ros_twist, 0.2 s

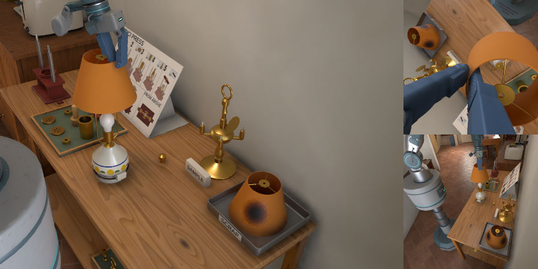R 528 125 413, 8 -30 -95, -24 92 -32, 5. Base. Camera -142 -660 948, 65 47 -59, 62 -78 7

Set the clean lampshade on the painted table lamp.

twist: {linear: {x: 0.005, y: 0.004, z: -0.139}, angular: {x: 0.00, y: 0.00, z: 0.00}}
gripper: {position: 0.000}
cmd_vel: {linear: {x: 0.000, y: 0.000}, angular: {z: 0.00}}
